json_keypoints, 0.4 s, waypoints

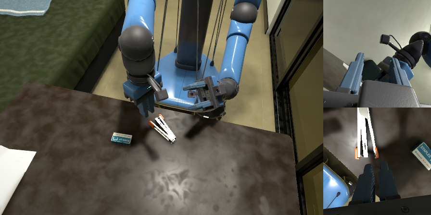R 706 -39 803, 6 9 -99, 86 -51 0, 13. L 678 82 865, 72 -49 49, -69 -46 56, 44. Camera 1079 87 1335, -59 -13 -80, -24 97 2
{"right": {"points": [699.5, -49.0, 922.5, 692.3, -30.3, 803.1, 720.5, -47.1, 803.2]}, "left": {"points": [592.0, 141.2, 806.4, 656.1, 67.5, 883.1, 700.5, 96.9, 847.6]}}

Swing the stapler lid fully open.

{"right": {"points": [701.8, -48.4, 879.4, 694.6, -28.1, 760.2, 723.1, -44.4, 760.3]}, "left": {"points": [592.0, 141.2, 806.3, 656.1, 67.6, 883.0, 700.5, 97.0, 847.4]}}
